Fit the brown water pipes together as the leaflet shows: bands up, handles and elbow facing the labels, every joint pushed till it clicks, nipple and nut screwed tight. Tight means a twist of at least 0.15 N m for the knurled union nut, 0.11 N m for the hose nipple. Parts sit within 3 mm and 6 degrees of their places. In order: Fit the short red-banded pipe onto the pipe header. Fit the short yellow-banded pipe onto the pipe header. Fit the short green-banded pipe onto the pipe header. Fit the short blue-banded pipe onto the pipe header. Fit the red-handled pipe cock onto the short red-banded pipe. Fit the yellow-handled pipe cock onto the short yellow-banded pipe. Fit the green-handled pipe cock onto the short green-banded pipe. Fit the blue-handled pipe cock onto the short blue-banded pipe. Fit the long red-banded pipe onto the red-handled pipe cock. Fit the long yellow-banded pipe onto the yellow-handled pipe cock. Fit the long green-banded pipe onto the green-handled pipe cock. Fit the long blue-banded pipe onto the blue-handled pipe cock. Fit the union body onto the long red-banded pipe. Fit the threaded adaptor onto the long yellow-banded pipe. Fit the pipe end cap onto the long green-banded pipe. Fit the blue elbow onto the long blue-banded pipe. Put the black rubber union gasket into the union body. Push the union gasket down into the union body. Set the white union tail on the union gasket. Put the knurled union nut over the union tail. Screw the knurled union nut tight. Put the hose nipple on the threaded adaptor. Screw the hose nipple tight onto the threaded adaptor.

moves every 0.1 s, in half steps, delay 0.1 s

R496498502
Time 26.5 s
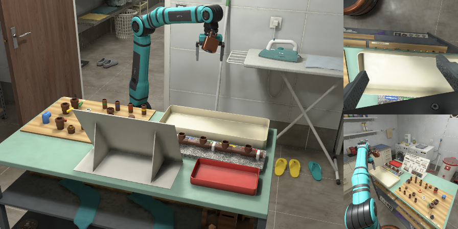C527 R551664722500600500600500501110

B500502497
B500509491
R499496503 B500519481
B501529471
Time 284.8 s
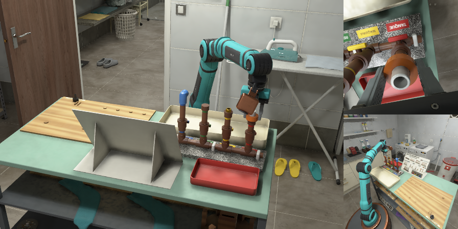C527 R586686606500600501586501449048

R501498502498648501500
R501498502500648500500
R500498500500650500500
R501498502498650501500
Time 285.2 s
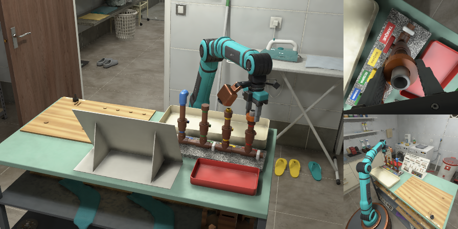C527 R586686606500600501522501402048

R499498503498650501500
R499498503498648501500
R499498503498648501500
R498498501500632500500
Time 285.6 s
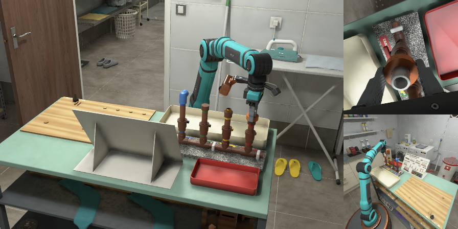C527 R586686606500600500443500418048

R499498503500590500500
hold
hold
hold
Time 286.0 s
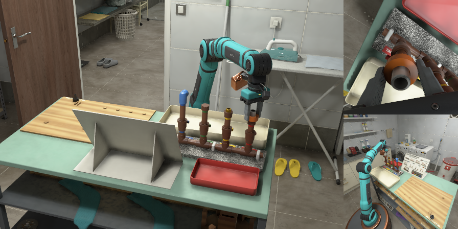C527 R586686605500600500411501455048

hold
R499496503500500500513
hold
hold
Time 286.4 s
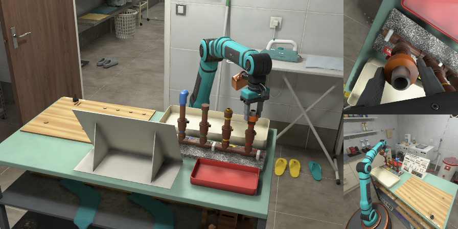C527 R586686605501600500411501455061

hold
R501498502498498501500
R501498502498466501500
R501498502498426501500
R500496504500388500500
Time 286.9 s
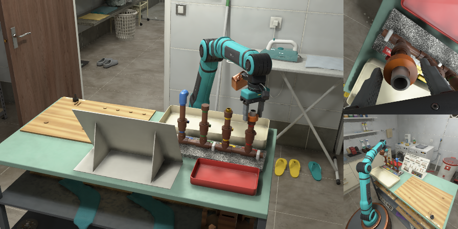C527 R586686605500600500414500448061

R500496504500370500500
R500496504500366500500
R499498503500364500500
R501498502498364501500
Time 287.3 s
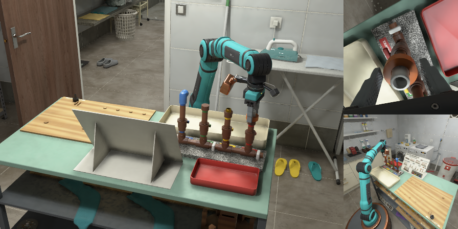C527 R586686605500600500467501406061

R501498502498364501500
R502496504498364501500
R500496504500364500500
R500496504500364500500
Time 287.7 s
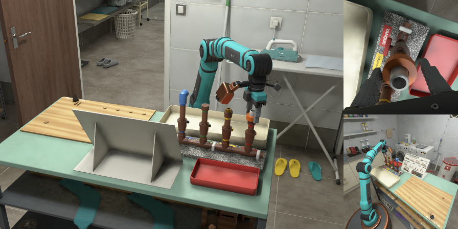C527 R586686605500600500541500409061

R499496503499366498500
R499496503497398499500
R499496503497438499500
hold
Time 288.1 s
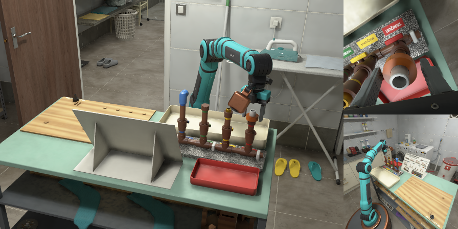C527 R586686605500600500589500455061

R500498504500494500484
hold
hold
hold
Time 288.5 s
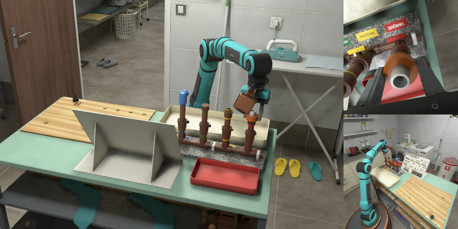C527 R586686605500600500592500460049

R501496502500504500500
R501496502500536500494
R501498502500582500500
R500498504500620500500
R500498504500640500500
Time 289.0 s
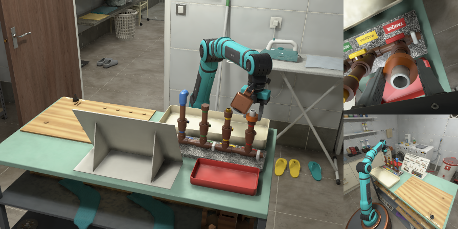C527 R586686605500600500580500440049

R502498504500646500500
R501498502500648500500
R501498502500648500500
R501498502500646500500
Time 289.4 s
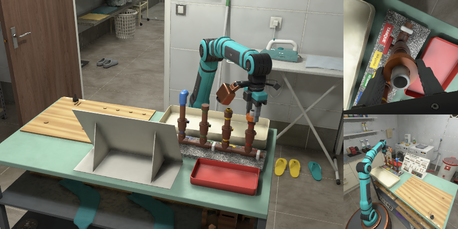C527 R586686605500600500512500401049

R501498502500630500500
R501498502500608500500
R501498502500590500500
R501498502499578498500
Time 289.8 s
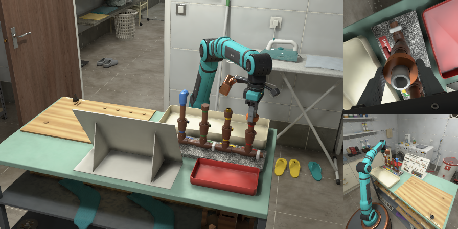C527 R586686605500600500445500417049

R501498502499558498500
hold
R499498503500516500500
hold
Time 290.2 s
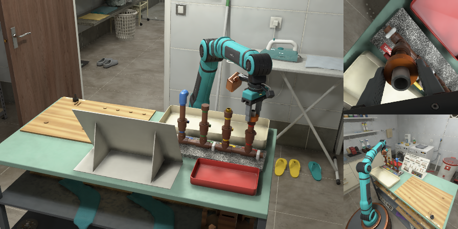C527 R586686605500600500423500436049

hold
hold
R499496503500512500500
R499496503500522500500
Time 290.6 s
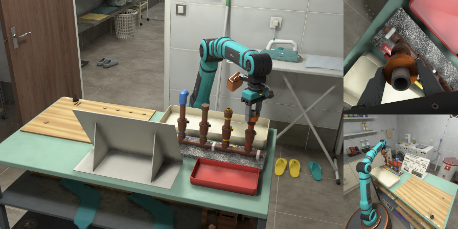C527 R586686605500600500422500438049

R499496503500522500500
hold
hold
hold
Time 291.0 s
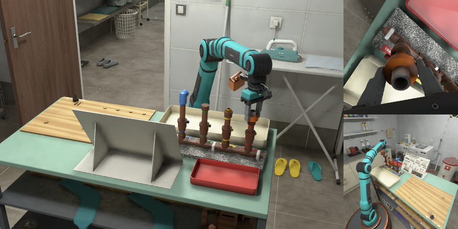C527 R586686605500600500417500445048

hold
R501496502500504500516
hold
hold
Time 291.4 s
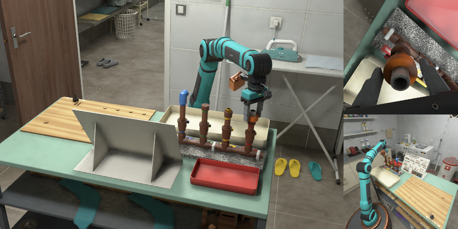C527 R586686605500600500416500446064

hold
R500488504
R500470504
R497444508498496501500
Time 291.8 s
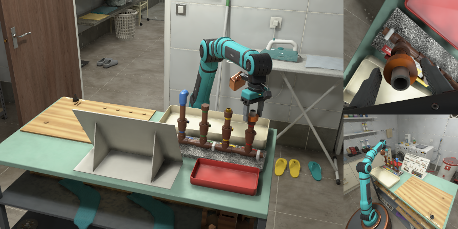C527 R586685605500600501416500446064

R494416514498492501500
R477416537500482500500
R454436572500472500500
R433468601500464500500
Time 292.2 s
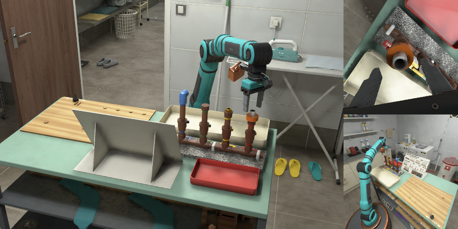C527 R583673609500600500420500440064

R419492621500460500500
R417508627500458500497
R416516628500458500500
R414518629500456500500
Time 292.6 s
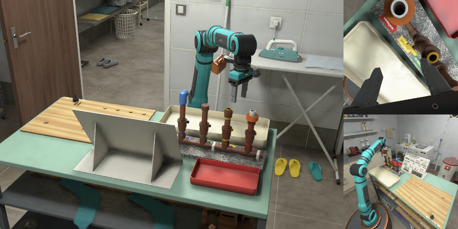C527 R570673628500600500436500423061

R414518629500454500500
R414516629501452502495
R413516627499452503500
R411516628499452503500
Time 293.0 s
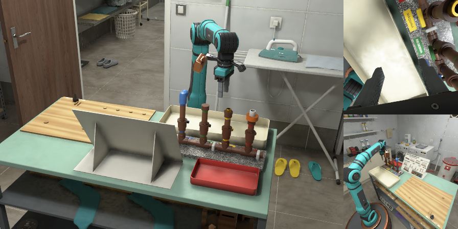C527 R556677648501600500458500409056

R410516626498454501500
R410516626501454502495
R409516624501456502500
R407516625501458502500
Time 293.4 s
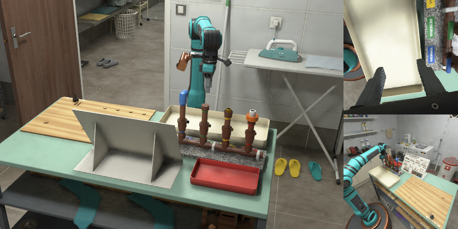C527 R542680668501600500483500402051

R405514624501458502500
R405514624501460502500
R404514623501460502500
R406514622501462502500
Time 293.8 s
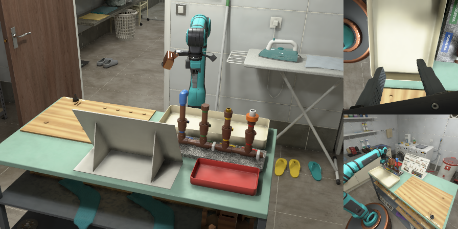C527 R526683687501600500506500400051

R405514620501462502500
R405514620499464503500
R403514621499464503500
R403514621499466503500
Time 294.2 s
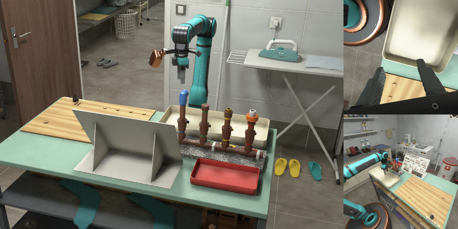C527 R511685706501600500526499404051

R402514619501464502500
R400514615501464502500
R398514612501462502500
R395512607501462502500
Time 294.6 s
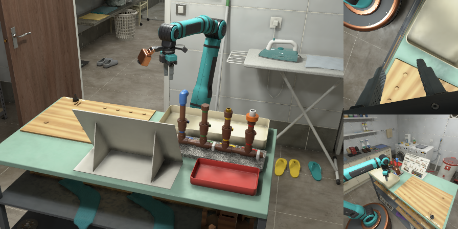C527 R495688724501600499545499411051

R393512601502462504500
R388514597502460504500
R381516592502458504500
R374516586501456502500
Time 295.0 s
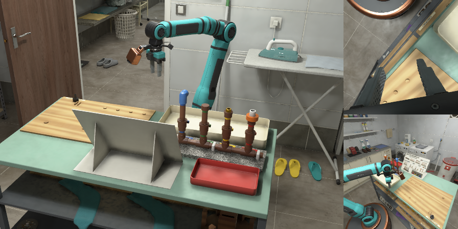C527 R478691739501600499564499423051

R368514580501454502500
R362514572501454502500
R357516563502452504500
R353518552502450504500
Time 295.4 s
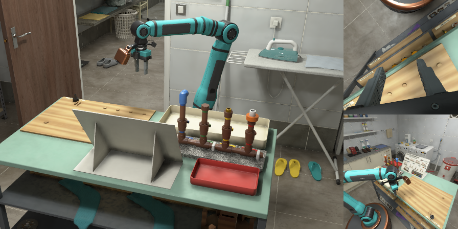C527 R457693751501600499581499442051

R350516540501450502500
R348516528503450501500
R346516515501450502500
R345516502501450502500
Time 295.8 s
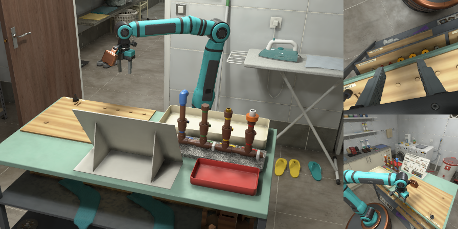C527 R433696756501600500594499467051

R347516492501452502500
R348514482501454502500
R348516478501456502500
R351518474501458502500
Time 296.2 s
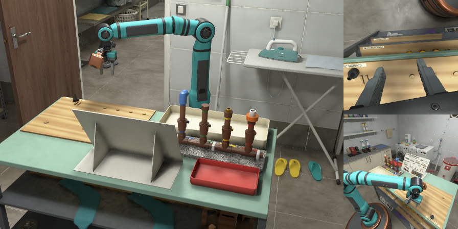C527 R408699754500600500600500493051

R351522474500460500500
R356532474500460500500
R363546475500458500500
R376562479501456502500
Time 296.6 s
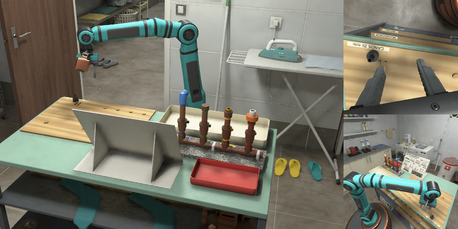C527 R385704750501600500599499515051

R400576482499456503500
R428580488499462503500
R460574492498474501500
R480558497
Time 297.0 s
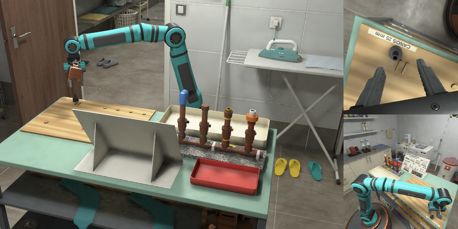C527 R371716747500600500593500536051

R495534498
R500514500501500502500
R502502499
hold
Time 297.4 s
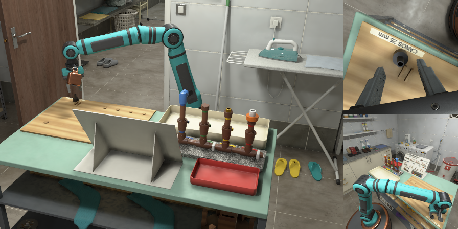C527 R370721747500600500592500538051

hold
R501512497
R503528496
R503548496
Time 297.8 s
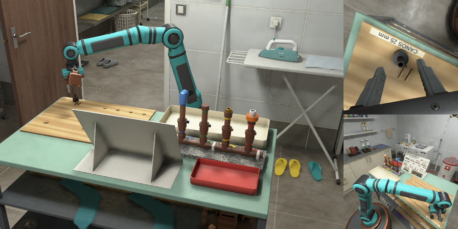C527 R370722747500600500592500538051

R503560496
R502558499
R502550499
R503530501
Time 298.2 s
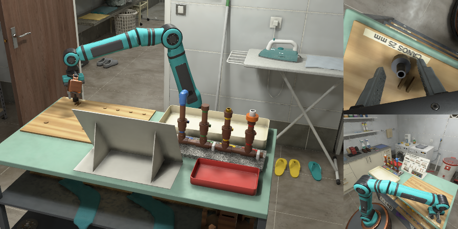C527 R369732746500600500592500538051

hold
hold
R502496499500500500460
R502496499500500500460
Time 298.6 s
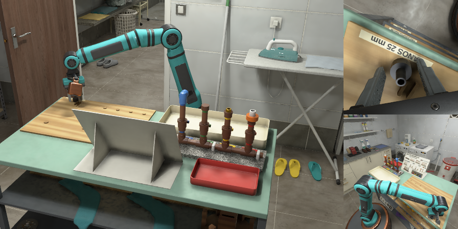C527 R370734747500600500592500538037

R502496499500500500463
hold
R504494500
R506480499500498500500
R512462494500494500500
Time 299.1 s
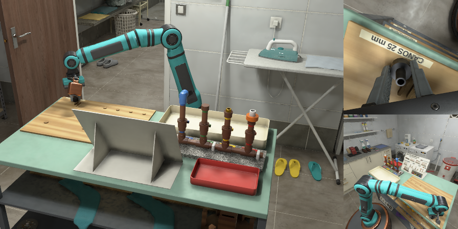C527 R370733746500600500592500538030

R533442481500482500500
R560432464500470500500
R589434446500462500500
R611440433500458500500
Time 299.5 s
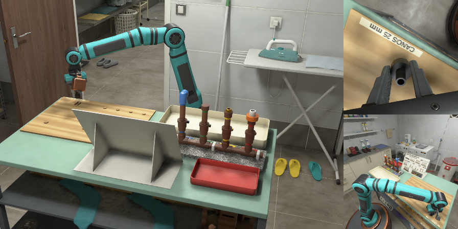C527 R377724742500600500587500550030

R623452424500458500500
R628458422500456500500
R630462421499454498500
R630464421499452498500
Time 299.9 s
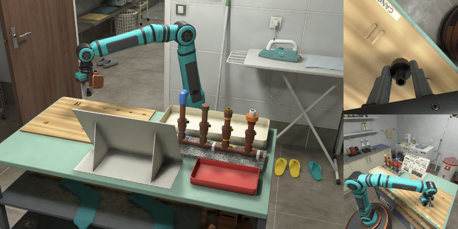C527 R396717730499600501572500569030

R630464421499452498500
R632462420499452498500
R632460420499452498500
R632460420499452498500
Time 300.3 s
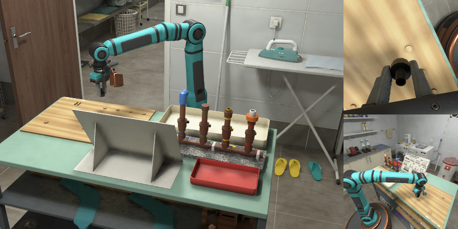C527 R417712717499600501551500586030

R630460421499454498500
R628458422499454498500
R627456420499456498500
R627454420499456498500
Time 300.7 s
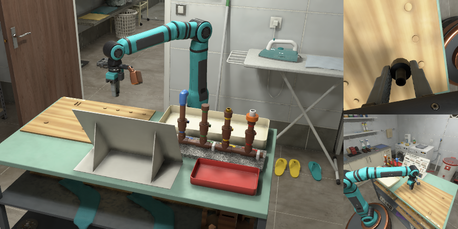C527 R437705705499600501528500596030

R627454420499458498500
R628454422499458498500
R628454422499458498500
R627454420499460498500
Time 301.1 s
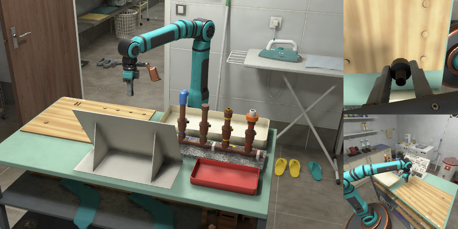C527 R457699692499600501505499600030

R627452420499460498500
R627452420499460498500
R626452418499460498500
R626452418499460498500
